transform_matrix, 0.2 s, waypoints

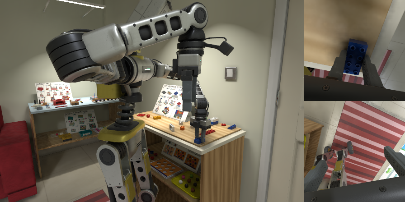R 349 -331 350, 0 0 -100, 0 -100 0, 110. L 351 207 31, 0 0 -100, 83 -56 0, 30. Base. Camera 402 -811 442, -31 93 -18, 95 31 -2
right matrix: 1.000 -0.001 0.000 0.349 -0.001 -1.000 0.000 -0.331 0.000 0.000 -1.000 0.350; gripper: 0.110
left matrix: 0.563 0.827 -0.001 0.351 0.827 -0.563 -0.001 0.207 -0.001 0.000 -1.000 0.031; gripper: 0.030
base: 0.000 0.000 0.000

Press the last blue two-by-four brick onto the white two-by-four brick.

right matrix: 1.000 0.000 0.000 0.349 0.000 -1.000 0.000 -0.331 0.000 0.000 -1.000 0.350
left matrix: 0.563 0.827 0.001 0.351 0.827 -0.563 -0.002 0.210 -0.001 0.001 -1.000 0.048; gripper: 0.000
